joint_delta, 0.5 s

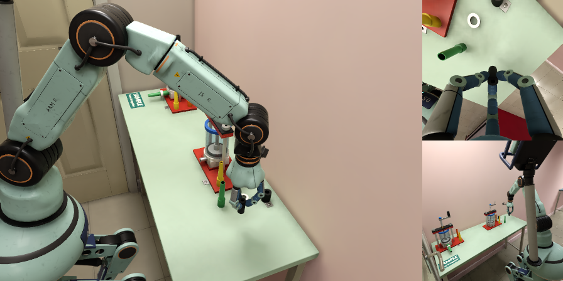R joints 25 21 95 7 53 59, 456 -210 116, 1 0 -100, 4 -100 0, 14, tips 0 -15 146, 14 8 147, -12 6 146. Torso joints 107. Base. Camera 158 -691 741, 31 73 -60, 93 -36 3

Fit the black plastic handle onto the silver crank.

R481419421506659488487t500512494i483491490m516492491
